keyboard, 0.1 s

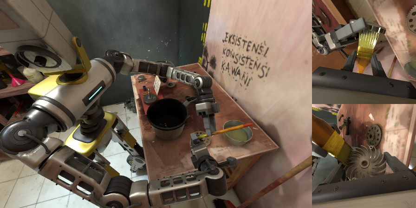R 134 576 318, 1 55 84, 34 78 -52, 106. L 184 502 341, 8 65 -76, 64 55 54, 40. Base. Camera 1474, -6 69 72, 100 9 0

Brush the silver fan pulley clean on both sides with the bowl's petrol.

R> x10 L> x10
